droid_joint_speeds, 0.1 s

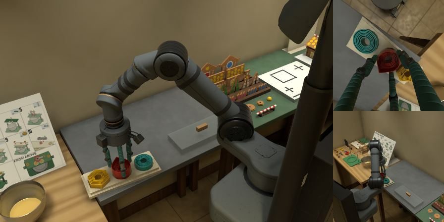R joints 7 -47 36 99 -14 52 -39, 509 233 55, 0 0 -100, -91 42 0, 68. Torso joints 722. Base. Camera -233 677 944, 59 -53 -61, -68 -73 -2

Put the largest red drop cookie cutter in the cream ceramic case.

[0.00, -0.01, 0.10, 0.01, 0.04, -0.13, 0.04, 0.48, 0.000, 0.000, 0.000, 0.00]
